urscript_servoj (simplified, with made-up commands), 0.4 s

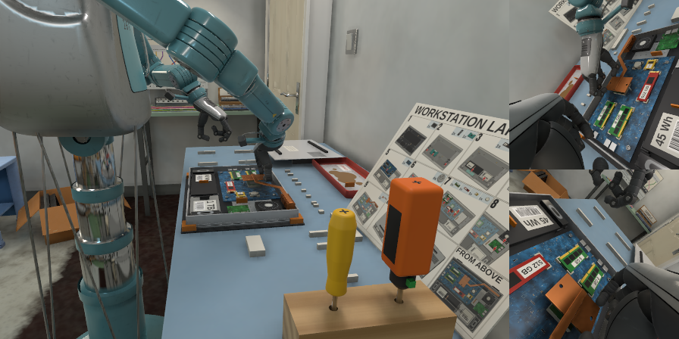R joints 58 16 -97 59 106 -34 -69, 444 -14 34, 8 3 -100, -3 100 2, 23, tips 16 20 107, 17 73 108, 6 44 68. L joints 16 45 -60 127 8 -64 46, 316 131 109, -1 0 -100, -90 44 1, 17, tips 17 -24 106, 17 -69 108, 6 -43 75. Torso joints 465. Base. Camera 261 -908 348, 16 94 -30, 99 -17 0
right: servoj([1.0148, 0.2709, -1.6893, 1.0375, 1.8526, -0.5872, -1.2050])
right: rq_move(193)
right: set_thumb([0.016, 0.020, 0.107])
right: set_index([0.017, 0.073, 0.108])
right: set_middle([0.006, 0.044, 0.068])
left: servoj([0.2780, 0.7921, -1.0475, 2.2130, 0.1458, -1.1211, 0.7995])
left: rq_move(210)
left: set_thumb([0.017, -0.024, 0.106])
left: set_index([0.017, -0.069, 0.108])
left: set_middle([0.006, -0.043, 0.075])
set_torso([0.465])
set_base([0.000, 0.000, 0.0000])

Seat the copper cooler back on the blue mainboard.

right: servoj([0.9869, 0.2439, -1.6711, 0.9743, 1.8620, -0.5975, -1.2528])
right: rq_move(232)
right: set_thumb([0.016, 0.024, 0.106])
right: set_index([0.017, 0.069, 0.106])
left: rq_move(209)
left: set_index([0.017, -0.070, 0.107])
set_base([0.000, 0.000, -0.0004])
